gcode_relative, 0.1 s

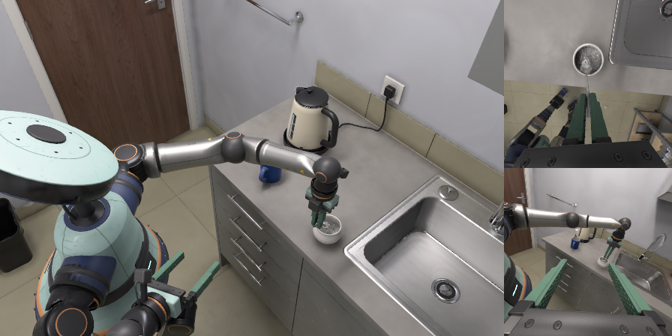R 304 -82 344, 35 89 -31, 93 -30 19, 80. L 580 192 145, -1 1 -100, 83 -56 -1, 7. Camera 478 -547 1167, -8 67 -74, 99 10 -1

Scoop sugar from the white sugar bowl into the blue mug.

T2 G91 G1 X2.4 Y2.8 Z-3.5 A-2.6 B1.6 C1.2 S0.4
